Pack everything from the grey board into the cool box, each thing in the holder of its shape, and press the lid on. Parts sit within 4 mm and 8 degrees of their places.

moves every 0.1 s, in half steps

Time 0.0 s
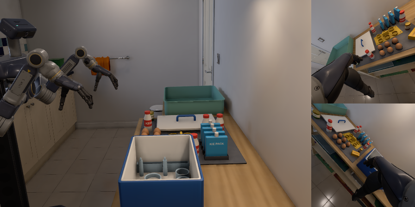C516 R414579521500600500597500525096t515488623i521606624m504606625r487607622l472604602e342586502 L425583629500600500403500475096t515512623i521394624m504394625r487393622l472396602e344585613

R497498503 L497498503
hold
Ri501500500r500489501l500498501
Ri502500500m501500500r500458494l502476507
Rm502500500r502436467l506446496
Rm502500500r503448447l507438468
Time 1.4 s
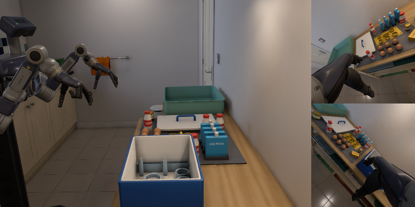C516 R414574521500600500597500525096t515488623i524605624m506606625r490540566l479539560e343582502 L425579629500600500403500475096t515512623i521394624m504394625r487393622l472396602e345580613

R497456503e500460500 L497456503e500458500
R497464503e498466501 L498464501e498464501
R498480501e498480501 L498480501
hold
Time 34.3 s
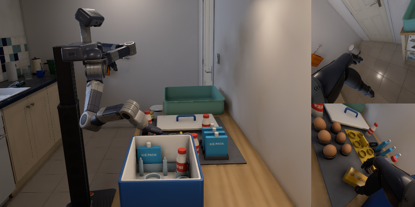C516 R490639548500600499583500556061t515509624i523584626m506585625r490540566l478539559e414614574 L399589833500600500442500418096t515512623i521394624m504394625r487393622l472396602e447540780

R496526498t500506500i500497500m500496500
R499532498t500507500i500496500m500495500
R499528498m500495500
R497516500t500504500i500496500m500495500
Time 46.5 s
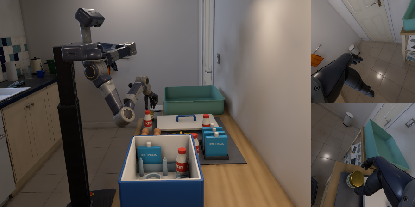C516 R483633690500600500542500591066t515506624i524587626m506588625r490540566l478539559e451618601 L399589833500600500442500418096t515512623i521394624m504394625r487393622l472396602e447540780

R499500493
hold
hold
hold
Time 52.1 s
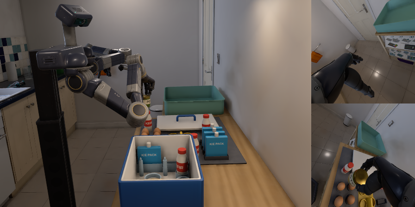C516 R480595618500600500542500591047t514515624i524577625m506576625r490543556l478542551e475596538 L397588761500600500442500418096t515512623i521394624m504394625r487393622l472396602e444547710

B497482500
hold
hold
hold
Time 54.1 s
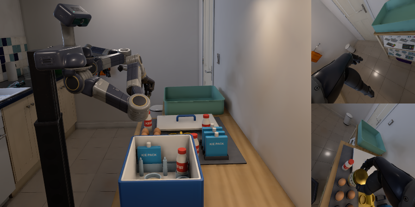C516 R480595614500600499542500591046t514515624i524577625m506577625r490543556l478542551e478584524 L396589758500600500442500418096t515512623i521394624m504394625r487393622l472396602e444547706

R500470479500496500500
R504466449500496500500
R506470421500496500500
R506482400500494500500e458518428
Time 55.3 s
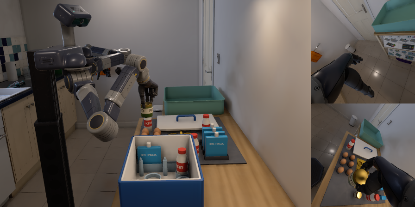C516 R485590558501600500532500595047t516515624i524577625m506576625r490543556l478542551e444591489 L396589757500600500442500418096t515512623i521394624m504394625r487393622l472396602e444547706

R509504391e427480455
R508504393498496501500e435478464
R508504393498494501500e443474470
R509506391499494498500e448470474
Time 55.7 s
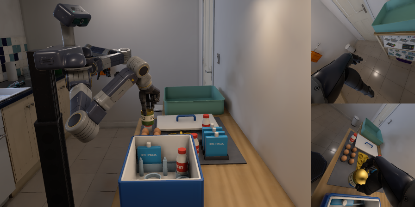C516 R487591537501600500529500596047t516515624i524577625m506576625r490543556l478542551e429586480 L396588757500600500442500418096t515512623i521394624m504394625r487393622l472396602e444547706

R509512394499494498500e455472478
R509522397497494500500e468486488
R507534401497494500500e479500497
R506554413500494500500e484514503
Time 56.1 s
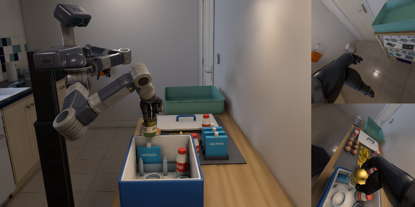C516 R490596512502600499525500597046t516515624i524577625m506576625r490543556l478542551e421583478 L396589757500600500442500418096t515512623i521394624m504394625r487393622l472396602e444547706

R505568424500494500500e487520506
R503582439499494498500e488526510
R503592455497494500500e491530513
R502596472497494500500e493534517
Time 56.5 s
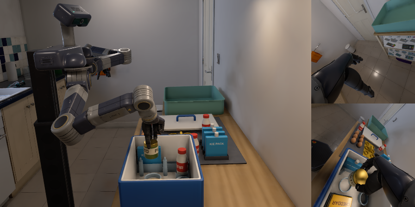C516 R491614498501600500520500598046t516515624i524577625m506576625r490543556l478542551e418589480 L397588757500600500442500418096t515512623i521394624m504394625r487393622l472396602e445547706

R501592483499494498500e493534517
R498570491499496498500t501530493m501486496e495526512
R497544497e497516508
R497518500
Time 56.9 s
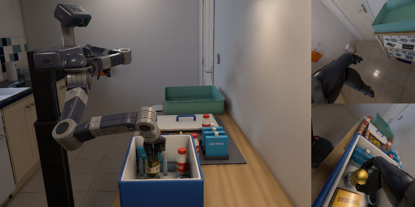C516 R491630495502600499517501599047t515515624i524577625m507576625r490543556l478542551e417595483 L397589757500600500442500418096t515512623i521394624m504394625r487393622l472396602e445547706

hold
hold
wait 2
R498498501
R497498503
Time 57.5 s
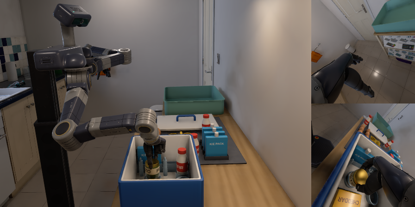C516 R491631495502600499517501598047t515515624i524577625m507576625r490543556l478542551e417595483 L397589757500600500442500418096t515512623i521394624m504394625r487393622l472396602e445547706

hold
hold
hold
R498504501500498500500
R498510501
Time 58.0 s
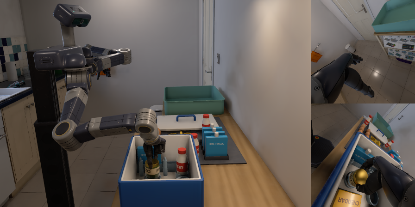C516 R491632496502600499517501599047t515515624i524577625m507576625r490543556l478542551e417596483 L397589757500600500442500418096t515512623i521394624m504394625r487393622l472396602e445547706

R500518500t503530493
R499522498
R497520500
R497516500
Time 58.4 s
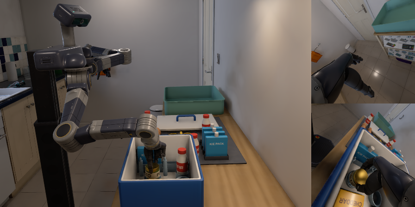C516 R491636496502600499516501599047t515515624i524577625m507576625r490543556l478542551e417597484 L397589757500600500442500418096t515512623i521394624m504394625r487393622l472396602e445547706

hold
R498500501
hold
hold
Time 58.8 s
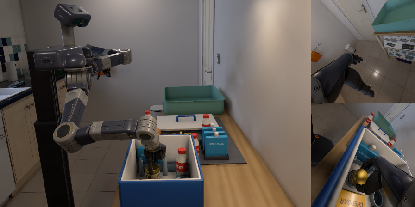C516 R491638496502600499516501599047t515515624i524577625m507576625r490543556l478542551e417598485 L397589757500600500442500418096t515512623i521394624m504394625r487393622l472396602e445547706

R497500500t503523496i498488498m499489497
Rt501508499i499496499m500496499
Rt500499500i500501500m500501500
Rt499498500i500502500m501502500
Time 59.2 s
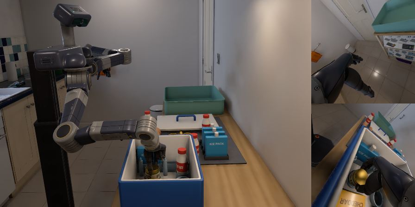C516 R491638496502600499516501599050t516513624i524578625m507578625r490543556l478542551e417598485 L396589757500600500442500418096t515512623i521394624m504394625r487393622l472396602e445547706

Rt499497500i500503500m500503500
Rt500497500i500504500m500504500
Rt500495500i500507500m500507500r500498503l500498504
Rt500497500i500504500m500505500r500499503l500499503
Rt500499500r500498507l501498506
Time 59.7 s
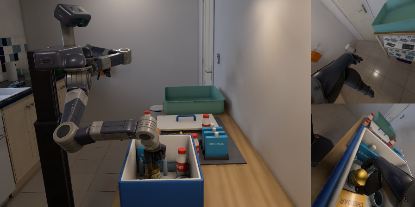C516 R491638496502600499516501599061t515508625i524584625m507584625r490542559l478540553e417598485 L397589757500600500442500418096t515512623i521394624m504394625r487393622l472396602e445547706

Rr500500504
R500496500m499500500r500500504l500500503
R500482500t500501500r500500502l500500502
R497462500t500504500i500495500m500496500r500499503l500499503
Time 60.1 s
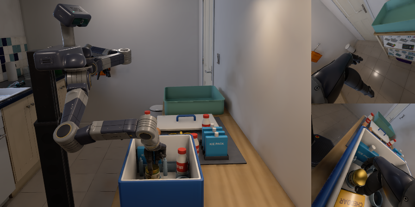C516 R492636496502600499517501599061t515509624i524584625m506585625r490541564l478540557e417598484 L397589757500600500442500418096t515512623i521394624m504394625r487393622l472396602e445547706

R495434504499500498500t500505500m500495500l501499502e500474484
R495410510499500496500i500495500m500495500e501466480
R496398522499500493500t500504500i500496500m500495500e503468482
R494400539500500494500t500504500e507472486
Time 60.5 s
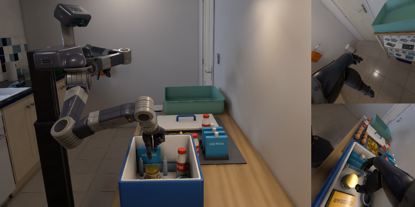C516 R491619498505600498516501599050t515513625i524579625m506579626r490540566l479539559e417591481 L396589757500600500442500418096t515512623i521394624m504394625r487393622l472396602e445547706

R493414559500500494500t500506499i499497500m500497499e508480491
R491432579500500494500t500502500i500499500m500499500e510490496
R489456594500500494500t500505500i500497500m500497500e510502502
R490478604500500494500t499499500i500501500m500501500e514510507
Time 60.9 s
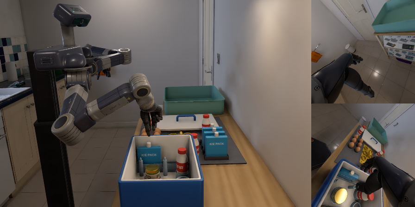C516 R490604514509600497517501599043t516518624i524576625m506576625r490540566l479539559e419589480 L397588757500600500442500418096t515512623i521394624m504394625r487393622l472396602e445547706

R488494608500500494500i500501500m500501500e518518511
R488504608500500494500e522518513
R489508607500500494500t500499500e526516512
R489508607500500494500
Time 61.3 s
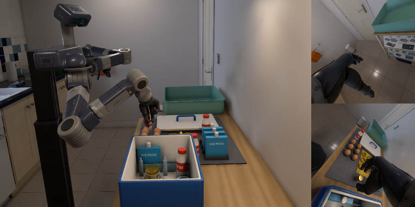C516 R488604538513599496517501599045t515517624i524577625m506577625r490540566l479539559e424592482 L396589757500600500442500418096t515512623i521394624m504394625r487393622l472396602e445547706

R489508607
R488508608502500496500
R489508607500500494500e561500521
R489508607500500494500e569494525
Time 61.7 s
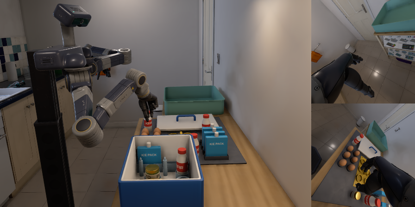C516 R487606562516599496517501599045t515517624i524577625m506577625r490540566l479539559e436593486 L397589757500600500442500418096t515512623i521394624m504394625r487393622l472396602e445547706

R489508607500500494500e578492533
R489508607500500494500e585492543
R489508607500500494500e587492554
R489510607500500494500e586492566
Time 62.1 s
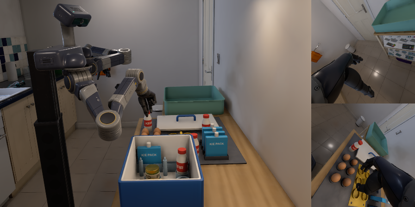C516 R485608586520598495517501599045t515517624i524577625m506577625r490540566l479539559e454591496 L397589757500600500442500418096t515512623i521394624m504394625r487393622l472396602e445547706

R489508607500500494500e584490576
R489508607500500494500e577490586
R489508607500500494500e568490594
R491510606500500494500e559488599
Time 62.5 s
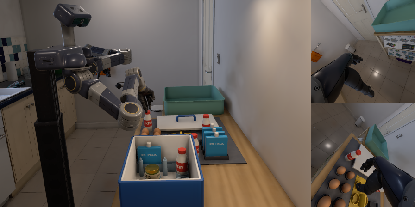C516 R483610610523597495517501599045t515517624i524577625m506577625r490540566l479539559e472588515 L397589757500600500442500418096t515512623i521394624m504394625r487393622l472396602e444547706

R491510606500500494500e549488603
R491510606500500494500e538490605
R491516600500500494500e525494600
R494524587500500494500e514498586
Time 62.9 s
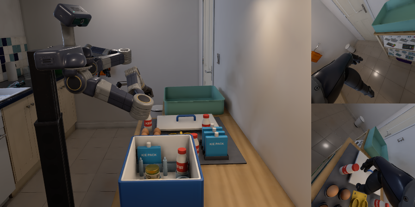C516 R481613633526596495517501599045t515517624i524577625m506577625r490540566l479539559e481586537 L396589758500600500442500418096t515512623i521394624m504394625r487393622l472396602e444547706

R496528559500500494500
R499528530
R501518507
hold
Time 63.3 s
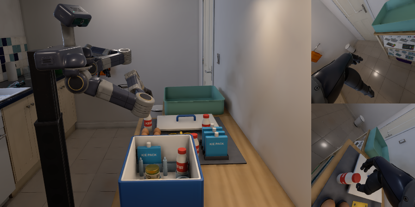C516 R481618642529596495516501599045t515517624i524577625m506577625r490540566l479539559e481587545 L396589758500600500442500418096t515512623i521394624m504394625r487393622l472396602e444547706

hold
hold
hold
hold
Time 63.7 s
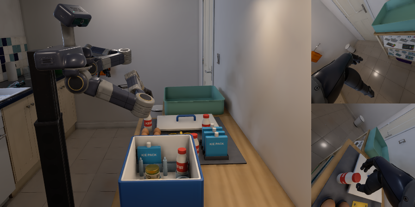C516 R481618642529596495516500599045t515517624i524577625m506577625r490540566l479539559e481587545 L396589758500600500442500418096t515512623i521394624m504394625r487393622l472396602e444547706

R499500496
R500500494
hold
hold
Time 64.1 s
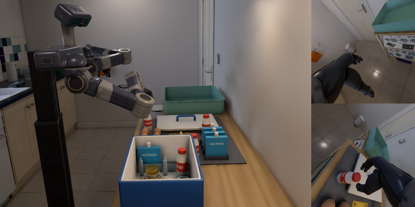C516 R481618642529596495516500599045t515517624i524577625m506577625r490540566l479539559e481587545 L396589757500600500442500418096t515512623i521394624m504394625r487393622l472396602e444547706

hold
R499510498
R497522497502500499500t500504500i500496500m500496500
R499526496t500505500i500495500m500495500
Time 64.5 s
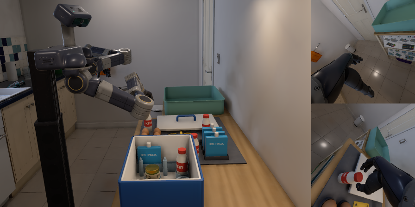C516 R481621642529596495516500599044t515517624i524576625m506576625r490540566l479539559e480589544 L396589758500600500442500418096t515512623i521394624m504394625r487393622l472396602e444547706

R499522496m500495500
R500514497t500504500i500495500m500495500
R499504498t500503500i500496500m500495500
Rt500503500i500496500m500495500
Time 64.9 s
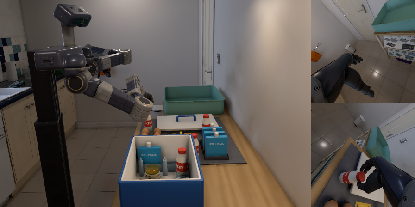C516 R481624642529596495517500599031t515523624i524569625m506569625r490540566l479539559e479591543 L396589757500600500442500418096t515512623i521394624m504394625r487393622l472396602e444547706

Rt500504500i500495500m500495500
Rt500499500m500495500
Rt500504499i500498499m500498499
Rt501516496i499494498m500494497r500500498l500501498
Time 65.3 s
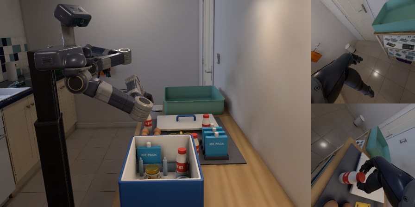C516 R481624642529596495516500599029t515523624i524567625m506566625r490540566l479539559e479591543 L396589758500600500442500418096t515512623i521394624m504394625r487393622l472396602e444547706

Rt503527492i498491497m499491496r500500497l501500497
R499496498t503529491i498488497m499488495
R499482498i498486496m499487495r500500497l501501497
R499464493m500486495r500500497l501500498
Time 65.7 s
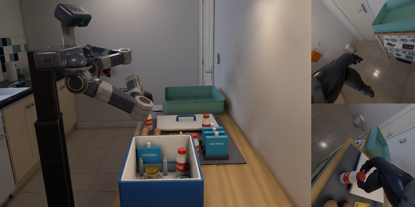C516 R481622642529596495516500599026t515526624i523567625m506566625r490540562l479540556e479590544 L397589757500600500442500418096t515512623i521394624m504394625r487393622l472396602e444547706

R504446470l500500498e511472482
R513438444r500501497l500500498e510468457
R518440421e501476433
R523450404t502527491r500501497l500501498e489486417
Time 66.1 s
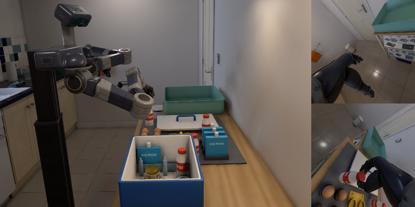C516 R484610629529596496516499599025t515526624i523567625m506566625r490541559l479540553e480585535 L396589758500600500442500418096t515512623i521394624m504394625r487393622l472396602e444547706

R524458397e478494411
R524464397e470494407
R525466394r500501498l500501499
R525466394
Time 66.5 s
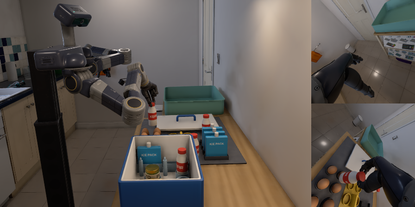C516 R490602606529596496516499599025t515526624i523567625m506566625r490542557l478541552e474584514 L397589757500600500442500418096t515512623i521394624m504394625r487393622l472396602e444547706

R525466394
R525468394
R526468393498502501500e445496436
R527468394e445492439
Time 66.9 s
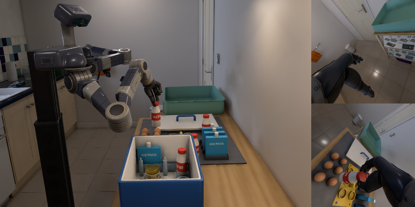C516 R496595583529596495517500599025t515526624i523567625m506566625r490542556l478541551e461585498 L396589757500600500442500418096t515512623i521394624m504394625r487393622l472396602e444547706

R526466396
R526466396500500503500
R526468396
R525468394e460488469
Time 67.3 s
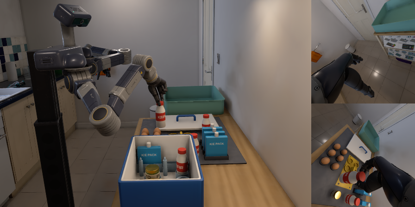C516 R501588561528596496517499599025t515526624i523567625m506566625r490542556l478541551e450584489 L396589757500600500442500418096t515512623i521394624m504394625r487393622l472396602e444547706

R525466394e465484472
R524466397e473482478
R524468397e479480481
R524466397e483476483
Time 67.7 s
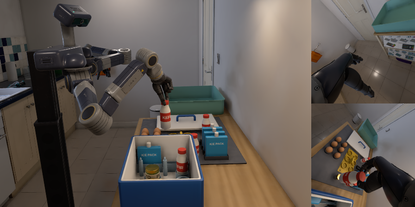C516 R507581538528596496517499599025t515526624i523567625m506566625r490542556l478541551e443581483 L397589757500600500442500418096t515512623i521394624m504394625r487393622l472396602e444547706

R524466397e490472485
R526468396e494468487
R526474396498500501500e499468490
R525482394e501466492
